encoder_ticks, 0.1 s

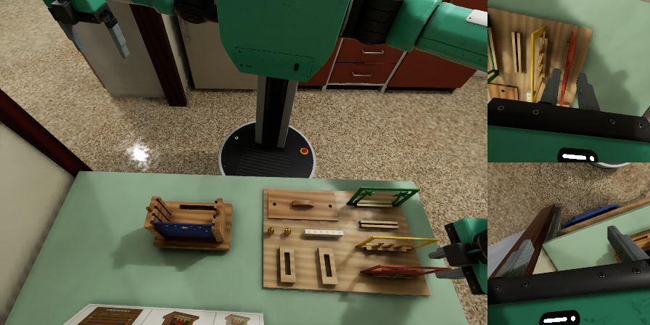R joints 141 83 -106 130 -62 112 -128, 345 -387 336, 0 0 -100, 0 100 0, 110. L joints 99 63 -101 93 94 -87 -48, 601 432 152, 0 0 -100, 98 21 0, 25. Torso joints 550. Base. Camera 768 82 656, -51 -15 -85, -25 97 -2
3654,2989,838,3529,1345,3317,592,110,3174,2764,904,3107,3115,1053,1501,25,550,0,0,2048

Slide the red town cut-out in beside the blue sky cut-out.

3654,2989,838,3529,1345,3317,592,110,3151,2762,902,3102,3110,1073,1493,25,550,0,0,2048
